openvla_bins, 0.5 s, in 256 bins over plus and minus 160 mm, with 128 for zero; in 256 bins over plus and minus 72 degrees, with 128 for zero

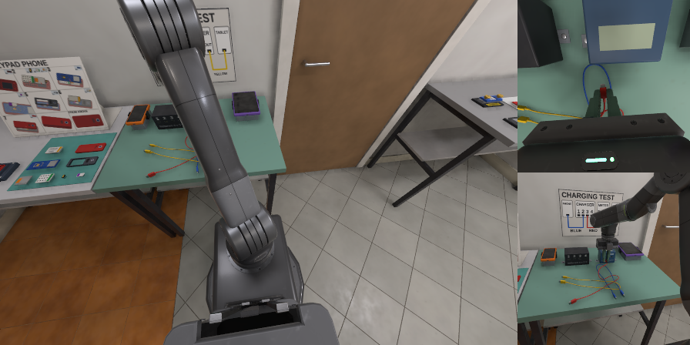R -262 -225 782, 0 60 80, 98 -14 11, 11. Base. Camera 1395, 0 -60 -80

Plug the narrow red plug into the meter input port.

130 119 143 128 131 131 13 128 128 128
